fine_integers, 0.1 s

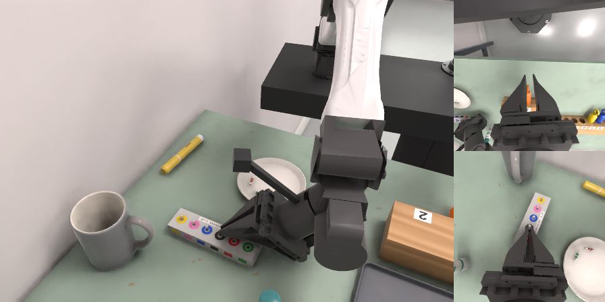R 553 -375 38, 15 -67 -72, -98 -19 -3, 4. L 272 -19 110, 0 -1 -100, -1 100 -1, 14. Camera 862 -247 489, -70 -28 -66, -35 94 -3
55327,-37544,3811,19646,-16373,8149,419,27214,-1901,11032,-188,31370,-180,1368

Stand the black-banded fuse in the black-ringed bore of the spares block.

55355,-37539,3490,19640,-16382,8151,188,27211,-1910,11039,-182,31368,-181,1368
